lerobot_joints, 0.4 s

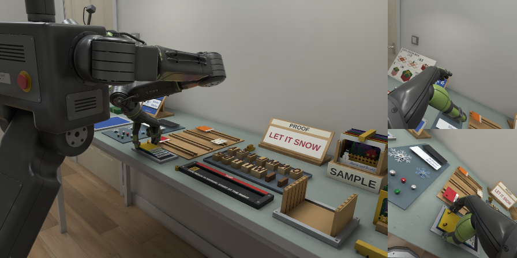R joints 85 17 -115 128 -139 98 -47, 353 -48 847, 1 0 -100, 97 -25 1, 61, tips 15 8 125, 24 84 126, 6 84 125, -10 40 61, -22 40 55. L joints 42 29 -8 135 34 -88 79, 495 152 1175, 51 -69 -51, -86 -43 -26, 96, tips 15 12 123, 21 -106 124, 4 -106 125, -13 -107 122, -28 -104 102. Torso joints 412. Base. Camera -461 -714 1229, 83 48 -30, 51 -86 4
{"right_j1.pos": 85.1, "right_j2.pos": 17.1, "right_j3.pos": -114.9, "right_j4.pos": 128.5, "right_j5.pos": -139.3, "right_j6.pos": 98.2, "right_j7.pos": -47.5, "right_grip.pos": 64, "right_thumb_x.pos": 14.9, "right_thumb_y.pos": 8.1, "right_thumb_z.pos": 124.6, "right_index_x.pos": 24.1, "right_index_y.pos": 84.4, "right_index_z.pos": 125.5, "right_middle_x.pos": 6.4, "right_middle_y.pos": 84.3, "right_middle_z.pos": 125.2, "right_ring_x.pos": -10.1, "right_ring_y.pos": 40.0, "right_ring_z.pos": 60.5, "right_little_x.pos": -22.0, "right_little_y.pos": 40.0, "right_little_z.pos": 55.3, "left_j1.pos": 42.0, "left_j2.pos": 28.6, "left_j3.pos": -8.1, "left_j4.pos": 134.6, "left_j5.pos": 34.2, "left_j6.pos": -88.0, "left_j7.pos": 78.8, "left_grip.pos": 100, "left_thumb_x.pos": 15.0, "left_thumb_y.pos": 12.0, "left_thumb_z.pos": 123.1, "left_index_x.pos": 21.1, "left_index_y.pos": -105.6, "left_index_z.pos": 124.2, "left_middle_x.pos": 4.0, "left_middle_y.pos": -106.2, "left_middle_z.pos": 125.3, "left_ring_x.pos": -12.6, "left_ring_y.pos": -106.9, "left_ring_z.pos": 121.5, "left_little_x.pos": -28.2, "left_little_y.pos": -104.4, "left_little_z.pos": 102.2, "t1.pos": 411.6, "forward.pos": 0.0, "left.pos": 0.0, "turn_left.pos": 0.0}

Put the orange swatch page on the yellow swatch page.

{"right_j1.pos": 88.8, "right_j2.pos": 18.8, "right_j3.pos": -111.6, "right_j4.pos": 129.6, "right_j5.pos": -134.8, "right_j6.pos": 98.2, "right_j7.pos": -50.1, "right_grip.pos": 64, "right_thumb_x.pos": 14.9, "right_thumb_y.pos": 9.1, "right_thumb_z.pos": 124.6, "right_index_x.pos": 24.0, "right_index_y.pos": 84.6, "right_index_z.pos": 125.5, "right_middle_x.pos": 6.4, "right_middle_y.pos": 84.7, "right_middle_z.pos": 125.2, "right_ring_x.pos": -10.1, "right_ring_y.pos": 39.1, "right_ring_z.pos": 63.5, "right_little_x.pos": -22.0, "right_little_y.pos": 40.0, "right_little_z.pos": 57.3, "left_j1.pos": 42.0, "left_j2.pos": 28.6, "left_j3.pos": -8.1, "left_j4.pos": 134.6, "left_j5.pos": 34.2, "left_j6.pos": -88.0, "left_j7.pos": 78.8, "left_grip.pos": 100, "left_thumb_x.pos": 15.0, "left_thumb_y.pos": 11.9, "left_thumb_z.pos": 123.1, "left_index_x.pos": 21.1, "left_index_y.pos": -105.6, "left_index_z.pos": 124.2, "left_middle_x.pos": 4.0, "left_middle_y.pos": -106.2, "left_middle_z.pos": 125.3, "left_ring_x.pos": -12.6, "left_ring_y.pos": -106.9, "left_ring_z.pos": 121.5, "left_little_x.pos": -28.2, "left_little_y.pos": -104.4, "left_little_z.pos": 102.2, "t1.pos": 411.6, "forward.pos": 0.0, "left.pos": 0.0, "turn_left.pos": 0.0}
